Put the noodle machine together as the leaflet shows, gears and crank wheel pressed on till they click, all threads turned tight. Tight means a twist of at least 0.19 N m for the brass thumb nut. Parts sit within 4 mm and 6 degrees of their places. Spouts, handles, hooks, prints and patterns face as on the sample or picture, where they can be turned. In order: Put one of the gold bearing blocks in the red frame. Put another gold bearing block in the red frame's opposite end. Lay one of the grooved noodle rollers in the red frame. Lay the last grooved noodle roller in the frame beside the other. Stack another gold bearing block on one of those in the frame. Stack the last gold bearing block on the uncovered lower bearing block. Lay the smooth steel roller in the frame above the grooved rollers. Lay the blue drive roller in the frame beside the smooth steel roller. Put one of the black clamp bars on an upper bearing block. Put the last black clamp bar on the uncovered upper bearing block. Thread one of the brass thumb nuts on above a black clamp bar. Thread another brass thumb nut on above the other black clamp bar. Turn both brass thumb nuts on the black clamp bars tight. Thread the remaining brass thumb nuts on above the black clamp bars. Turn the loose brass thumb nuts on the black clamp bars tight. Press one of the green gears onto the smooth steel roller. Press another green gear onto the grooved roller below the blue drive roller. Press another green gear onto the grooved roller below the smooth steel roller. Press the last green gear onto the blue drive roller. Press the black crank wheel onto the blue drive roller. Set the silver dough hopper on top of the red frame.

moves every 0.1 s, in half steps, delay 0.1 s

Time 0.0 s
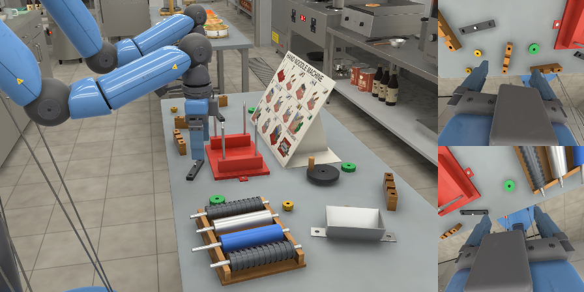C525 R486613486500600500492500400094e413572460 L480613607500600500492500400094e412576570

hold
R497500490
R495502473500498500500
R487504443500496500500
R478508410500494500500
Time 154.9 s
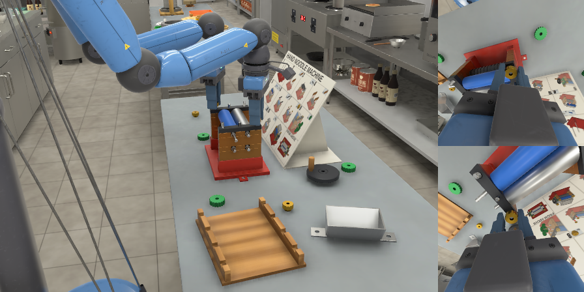C525 R523613526500600501528499596026e455563484 L494614560500600500529500596026e415566561

R499500498500508500500 L499498498500508500500
R499500498500550500500 L499500498500548500500
R499500498500592500500 L499500498500592500500
R499500498500610500500 L499500498500610500500
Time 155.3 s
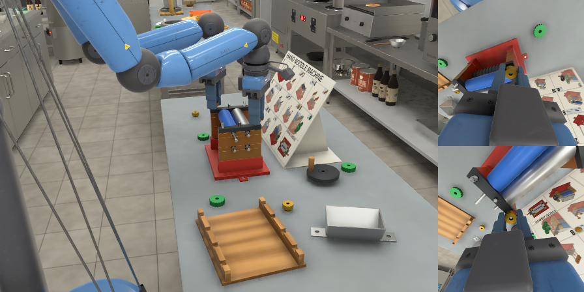C525 R523613526500600500544499590026e455563484 L494614560500600500543500590025e415566561

R499500498500614500500 L499500498500614500500
R499500498500614500500 L499500498500614500500
R500500500500616500500 L499500498500614500500
R500500500500616500500 L499500498500616500500
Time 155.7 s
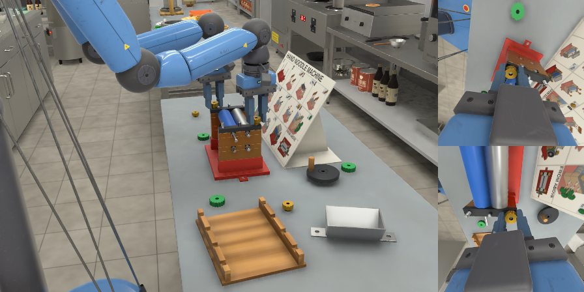C525 R522613526500600500596500527026e455563484 L494614561500600500596500527025e415566561

R502500499500614500500 L499500498500616500500
R502500499500614500500 L497500499500614500500
R502500499500614500500 L497500499500614500500
R502500499500616500500 L496500497500614500500
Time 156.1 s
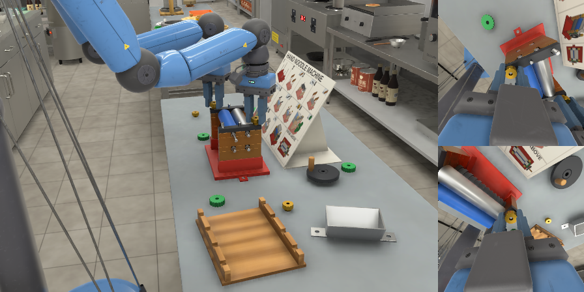C525 R522613526500600500582500443026e455563484 L494614560500600500582500443025e415566561

R504500498500616500500 L496500497500616500500
R504500498500614500500 L497500499498616501500
R504500498500616500500 L497500499498614501500
R504500498499616498500 L497500499500614500500
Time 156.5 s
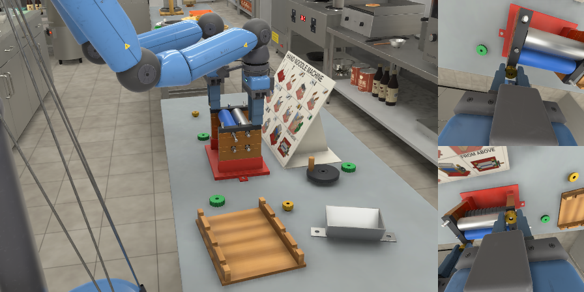C525 R522613526499600500510500400026e455563484 L494614560500600500509500400025e415566561

R503500496499614498500 L497500499500614500500
R504500495499614498500 L497500499500614500500
R504500495499616498500 L497500499500616500500
R503500496500616500500 L497500499501616502500
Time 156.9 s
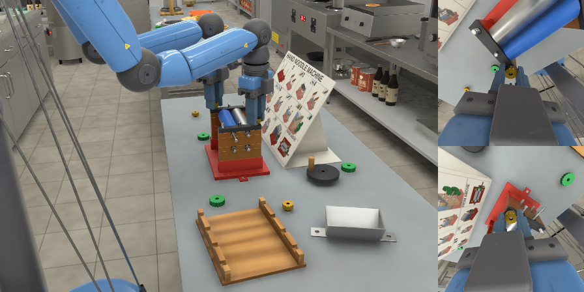C525 R522613527499600500430500428026e455563484 L494614560500600500430500428025e414566561

R502500495500616500500 L497500499501614502500
R502500495498614501500 L497500499500614500500
R502500495498614501500 L497500499500614500500
R502500495498616501500 L498500501500616500500
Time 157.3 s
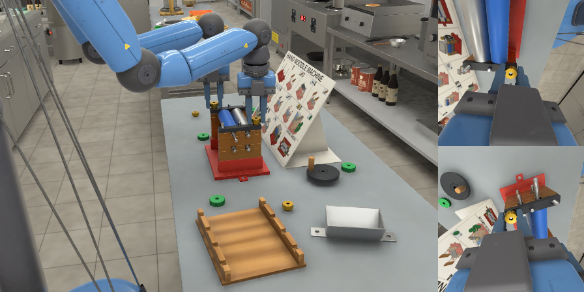C525 R522613527500600501400499508026e455563484 L494614560500600500400500508025e414566561

R500500496498608501500 L498500501500608500500
R500500496498566501500 L497500499500566500500
R500500496500524500500
L497500499500504500500
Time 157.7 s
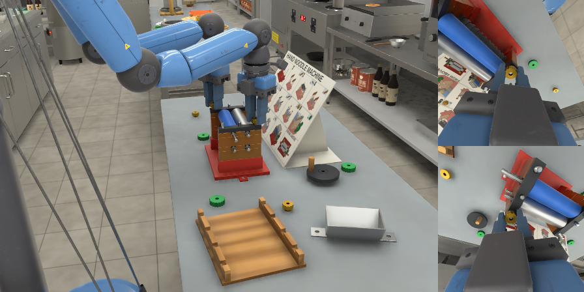C525 R523613527500600501430499571026e455563484 L494614560500600500430500571025e415566561

hold
hold
R500500496500498500510 L497500499500498500510
hold
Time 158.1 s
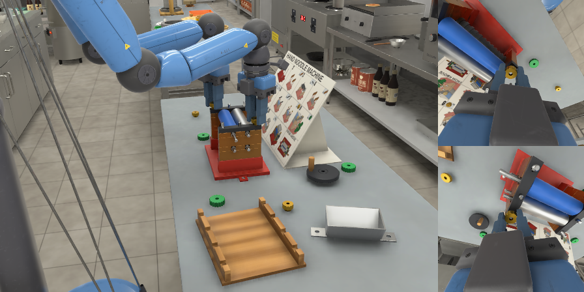C525 R523613527500600501432499573026e455563484 L494614560500600500432500573025e415566561

hold
L500498500
hold
hold
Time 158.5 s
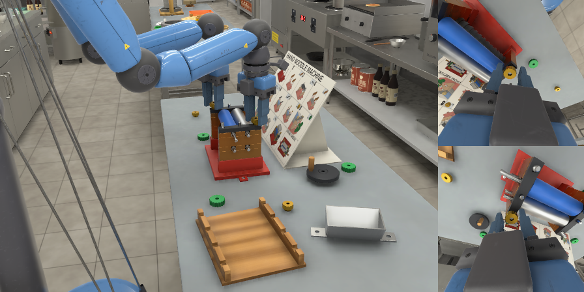C525 R522614526500600501431500573036e455563484 L493614560500600500431500573035e414566561

R500498500500492500500 L500500500500492500500
R498498501500452500500 L500500500500452500500
R498500501500408500500 L500500500500408500500
R500500500500388500500 L500500500500390500500
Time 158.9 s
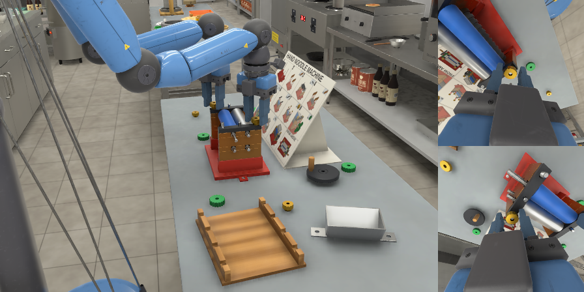C525 R522613526500600501415499553036e455563484 L493614560500600500415500553035e414566561

R500498500500386500500 L499498498500386500500
R499498498500386500500 L499498498500386500500
R499500498500384500500 L500500500500384500500
R500500500500384500500 L500500500500384500500
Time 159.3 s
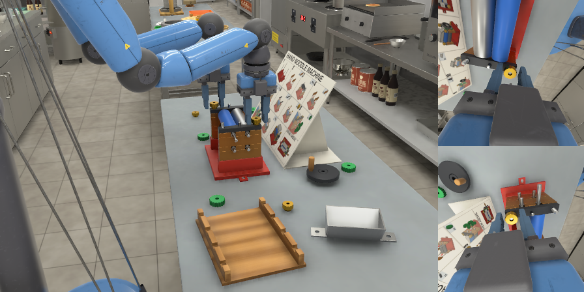C525 R522613526499600500405500470036e455563484 L493614560500600500405500470035e414567561

R500500500500386500500 L500500500500386500500
R500500500500386500500 L500500500500386500500
R500500500500386500500 L500500500500386500500
R500498500500386500500 L500498500500386500500
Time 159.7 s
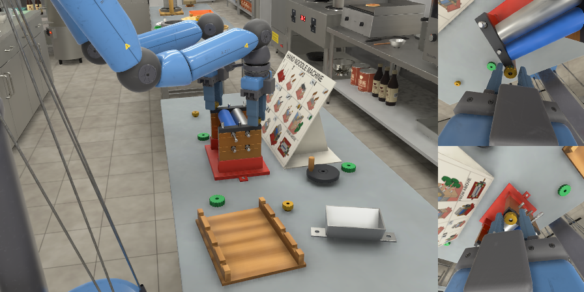C525 R522614526499600500462500408036e455563484 L494614560500600500462500408035e414567561

R500498500500384500500 L500498500500384500500
R498500501500384500500 L500500500500384500500
R498500501500386500500 L497500499498386501500
R500500500500386500500 L498498501500386500500
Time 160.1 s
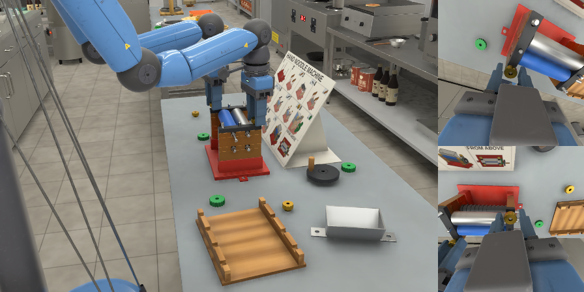C525 R522614526500600500547500411036e455563484 L494614560500600500547500412035e414566561

R500500500500386500500 L500500500500386500500
R500500500500386500500 L500500500500386500500
R500498500500384500500 L500500500500384500500
R500498500500384500500 L500498500500384500500
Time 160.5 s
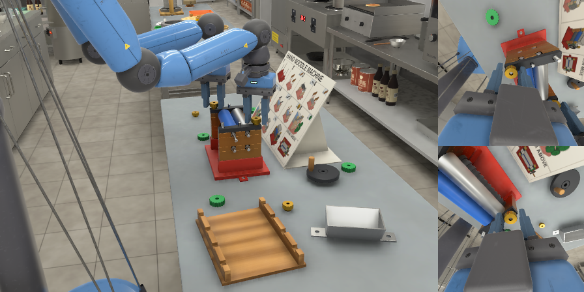C525 R523614526500600500598500478036e455563484 L493614560500600500598500478035e414566561

R499500498500386500500 L500498500500386500500
R499500498500386500500 L500500500500386500500
R500500500500386500500 L499500498500384500500
R500498500500386500500 L499500498500384500500
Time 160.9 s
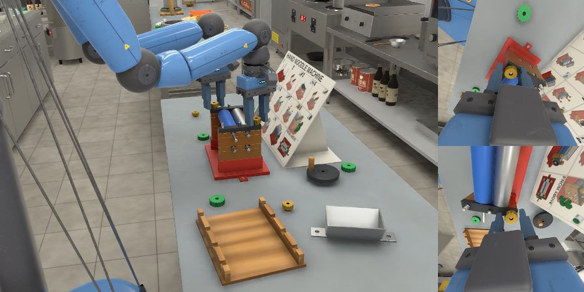C525 R522614526500600500579500561036e455563484 L494614560500600500579500561035e415566561

R500498500500392500464 L498500501502394499465
R500500500500434500500 L498500501502434499500
R498500501500476500500
hold
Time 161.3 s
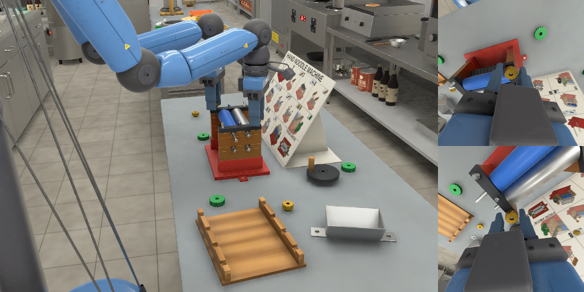C525 R523614526500600500529500596033e455563484 L493614560500600501529499596034e414567561

hold
hold
R499500498500510500500 L499498498500508500500
R499500498500550500500 L499498498500548500500
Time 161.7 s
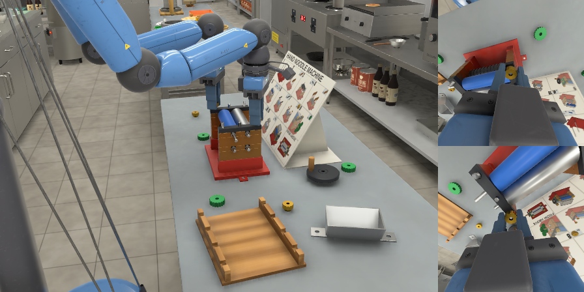C525 R523614526500600500529500596025e455563484 L493614561500600501529499596025e414567561

R499500498500592500500 L499498498500592500500
R499500498500610500500 L499498498500612500500
R499500498500614500500 L499498498500616500500
R499500498500614500500 L499498498500616500500
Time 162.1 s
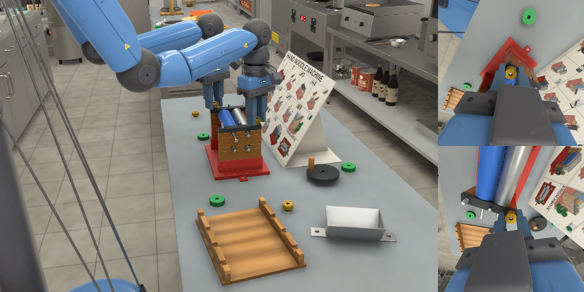C525 R522614526500600500583500556025e455563484 L494614561500600500583499556025e414567561

R500500500500614500500 L498498496500616500500
R500500500500614500500 L498498496500616500500
R502500499500614500500 L498498496500616500500
R502500499500616500500 L498498496500616500500
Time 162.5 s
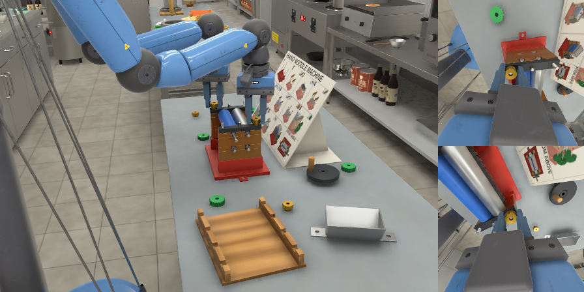C525 R522614526500600500596500473025e455563484 L494614561501600500596499473025e414567561

R502500499500616500500 L496498497500616500500
R502500499499616498500 L496498497500616500500
R504500498499614498500 L496498497501616502500
R504500498499614498500 L496498497501616502500
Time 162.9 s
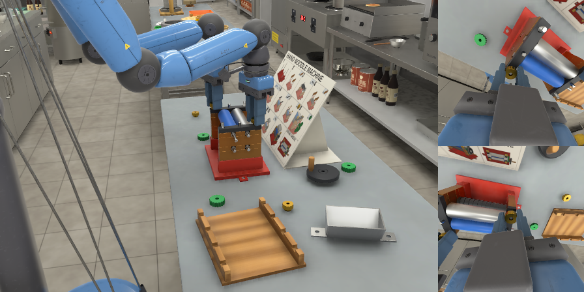C525 R522614526499600500541500409025e455563484 L494614561500600500542499409025e414566561

R504500498499616498500 L495498498500616500500
R504500498499616498500 L495500498500616500500
R503500496499614498500 L495500498501616502500
R503500496499616498500 L496500500501616502500
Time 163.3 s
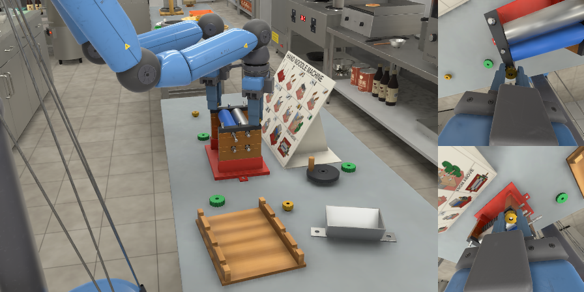C525 R522614527499600500457500410025e455563484 L494614560501600499457500410025e414566561

R503500496498616501500 L496500500503616501500
R503500496498616501500 L496500500503616501500
R502500495497614499500 L496500502503616501500
R502500495497614499500 L496500502500616500500
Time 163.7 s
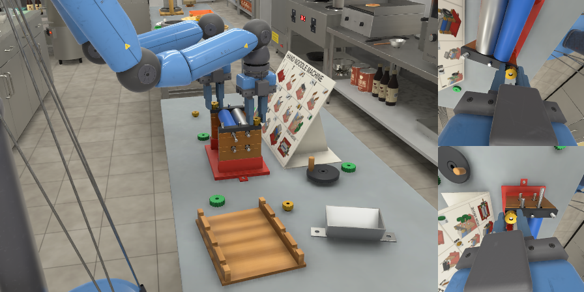C525 R522614527499600501403500476025e455563484 L494614560500600500403500475025e415566561

R502500495498616501500 L496500502500616500500
R502500495500616500500 L498500501502616499500
R500500496500608500500 L498500501502608499500
R500500496498566501500 L498500501502568499500
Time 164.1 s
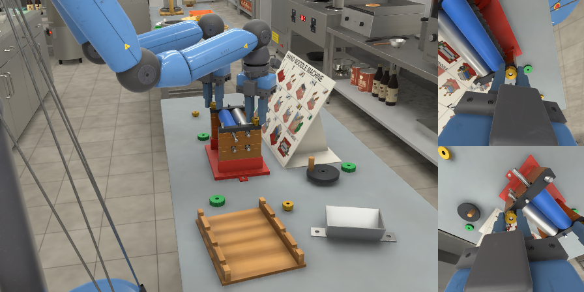C525 R522614527500600501418500558025e455563484 L494614560500600500418500558025e415566561

R500500496498522501500
hold
L500498500500500500500
hold
R500500496500500500510 L500498500500500500510
hold
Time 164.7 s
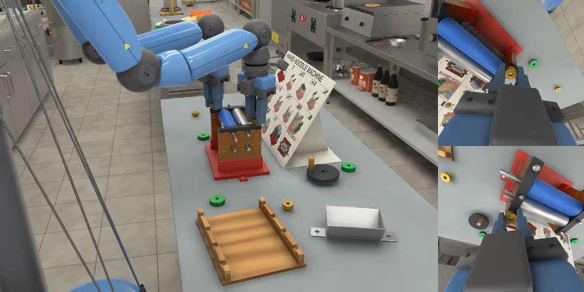C525 R523614527500600501431499573025e455563484 L493614560500600500431500573025e414566561

hold
hold
hold
hold
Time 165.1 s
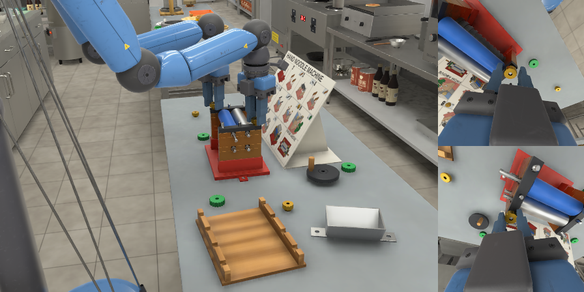C525 R523614527500600501431499573025e455563484 L493614560500600500431500573035e414566561

L499500498
hold
R499498498500492500500 L500500500500492500500
R500498500500456500500 L500500500500454500500
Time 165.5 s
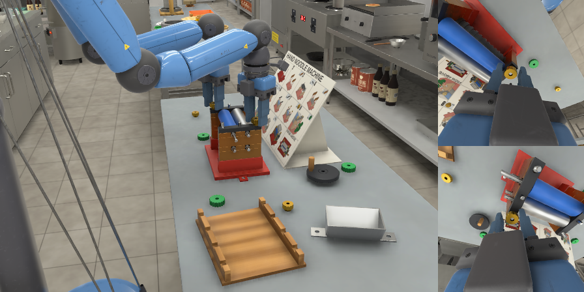C525 R523614526500600501431499572035e455563483 L493614560500600500431500572035e414566561

R498500501498416501500 L500500500500416500500
R498500501500398500500 L498500501500398500500
R500500500500394500500 L498498501500394500500
R500498500500394500500 L500498500500394500500
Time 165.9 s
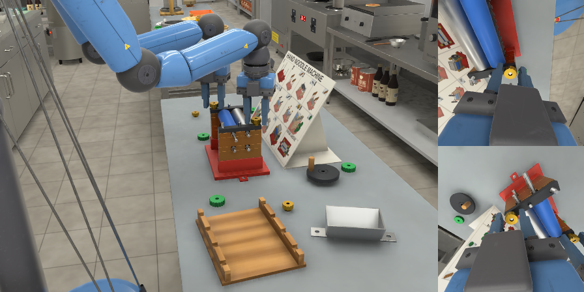C525 R522614526500600500402499519035e455563484 L493614560500600500402500518035e414566561

R500498500500394500500 L499500498500394500500
R500500500500394500500 L499500498500396500500
R500500500500394500500 L500500500500396500500
R500498500500394500500 L500498500500394500500
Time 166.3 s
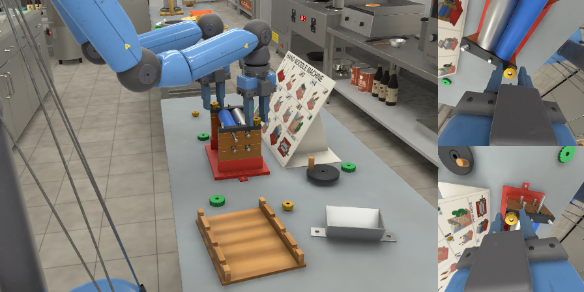C525 R522614526500600500419500442035e455563484 L493614560500600500419500442035e414567561

R500498500500394500500 L500498500500394500500
R499500498500394500500 L500500500500394500500
R499500498500394500500 L500500500500394500500
R500500500500394500500 L500500500500394500500
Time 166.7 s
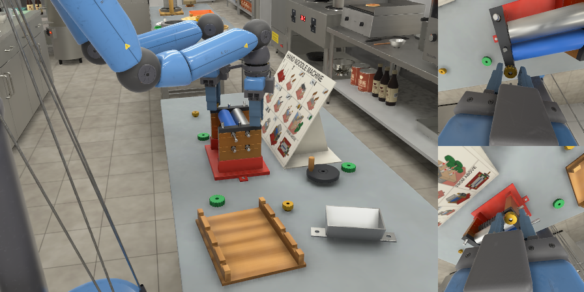C525 R522614526500600500486500401035e455563484 L493614560500600500486500401035e414567561

R500500500500394500500 L500500500500394500500
R500500500500394500500 L500500500500394500500
R500498500500394500500 L500498500500394500500
R498498501500394500500 L500498500500394500500
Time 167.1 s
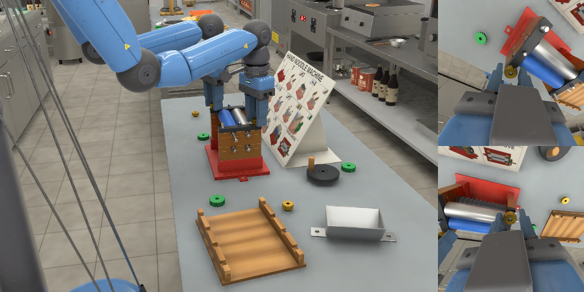C525 R523614526500600500562500421035e455563484 L494614560500600500562500421035e414567561

R498500501500394500500 L500500500500394500500
R500500500500396500500 L497500499500396500500
R500500500500402500465 L499500498499402498465
R500498500500438500500 L500500500499438498500
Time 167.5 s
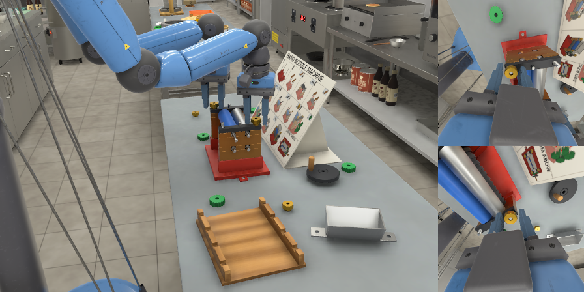C525 R523614526500600500599500489035e455563484 L493614560500600500599500489035e414566561

L500498500500478500500
hold
R499500498500500500500
hold
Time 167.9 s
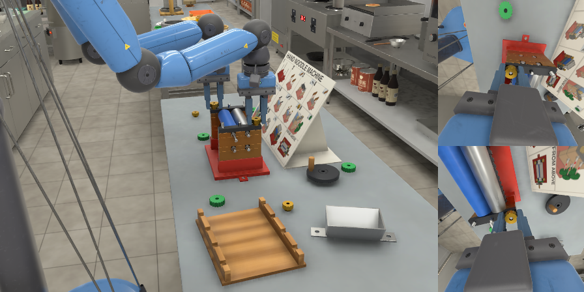C525 R522614526500600500600500507026e455563484 L494614560501600500600499508026e414567561

R502500499499508498500 L498498501500510500500
R502500499499548498500 L498498501500550500500
R502500499499592498500 L498498501500592500500
R502500499499612498500 L498498501500610500500
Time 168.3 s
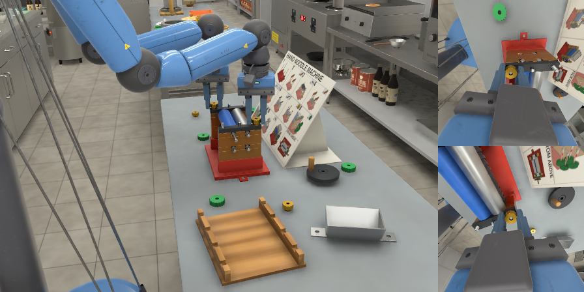C525 R522614526500600500599500483026e455563484 L494614560501600500598499482026e414567561

R502500499499616498500 L498498501500614500500
R502500499499616498500 L498498501500616500500
R504500498499616498500 L498498501500618500500
R504500498499616498500 L500498500500616500500
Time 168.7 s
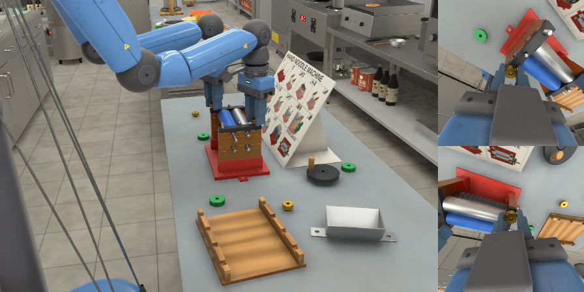C525 R522614526500600500551500414026e455563484 L494614560500600500551499414026e414567561

R504500498497618499500 L500498500500616500500
R504500498498618501500 L500498500500616500500
R504500498500616500500 L499498498500614500500
R503500496499616498500 L499498498500614500500
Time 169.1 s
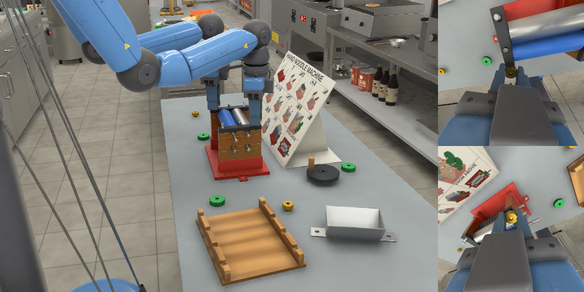C525 R522614527499600500467500406026e455563484 L493614560500600500467499406026e414566561

R503500496497616499500 L499498498500616500500
R503500496497616499500 L499498498500614500500
R503500496498618501500 L499500498500614500500
R502500495498618501500 L499500498500614500500
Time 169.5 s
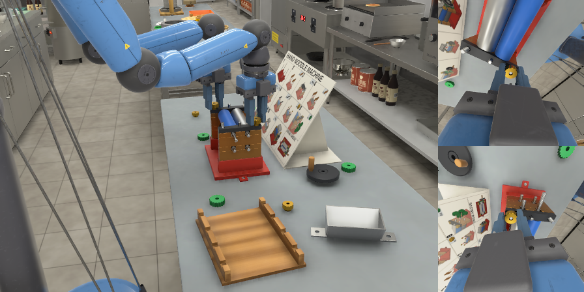C525 R522614527499600500407500463026e455563484 L494614561500600500407500464026e415566561

R502500495500610500500 L499500498500608500500
R501500497500570500500 L498500496500568500500
R502500499
hold
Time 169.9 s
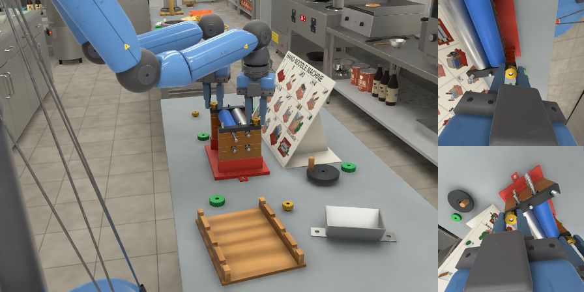C525 R522614526499600501403499524026e455563484 L494614560500600500403500524026e415566561

hold
L497500499500532500500
L497500499500556500500
R502500499499504498500 L497500499500540500500
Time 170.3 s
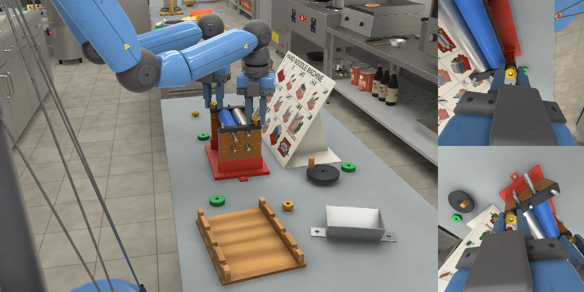C525 R522614526499600501403499524025e455563484 L494614560500600500408500539026e414566561

L498500501498514501500
hold
L498500501
R502500499500504500515 L498500501501500502515
hold
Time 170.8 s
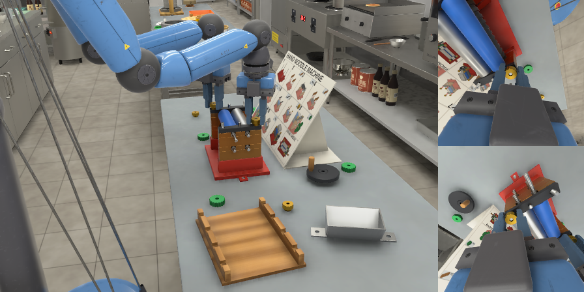C525 R522614526500600501403499525025e455563484 L494614560500600500413500550025e414566561

hold
hold
hold
hold
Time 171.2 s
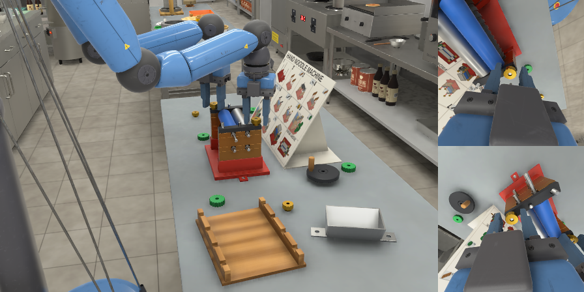C525 R523614526500600501403499526040e455563484 L493615560499600500413500550040e414566561

hold
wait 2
R500484500 L500482500
R499468498500496500510 L501468502502496499510
R504462491500476500500 L505464518502478499500
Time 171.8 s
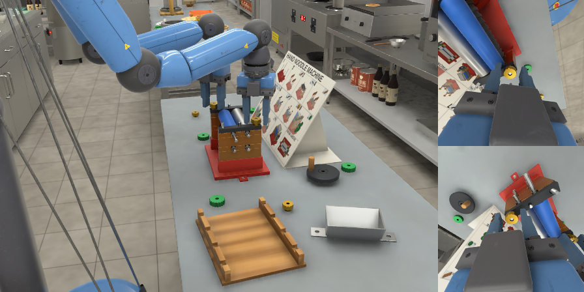C525 R522613526500600501404499526040e455563484 L493613560499600500413499549040e415566561

R509468484500456500500 L508466535500458500500
R514482479502444499500 L510476547502444499500
R514496476502436499500 L510492552502436499500
R514504472500434500500 L507502555502434499500
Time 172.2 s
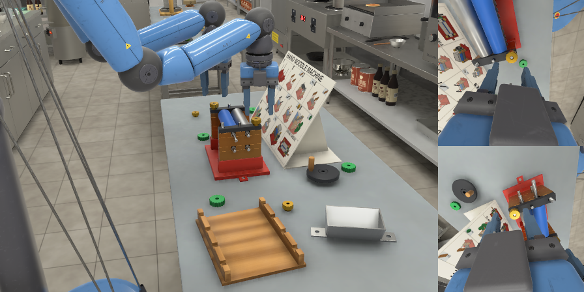C525 R524606523500600501400500498050e457563483 L495606567500600501403500523050e417565563

R515508469500434500500 L504502557503434501500
R514514467502432499500 L500504557503434501500
R513518465502432499500 L496510559502432499500
R512522464501432497500 L492514561503432496500
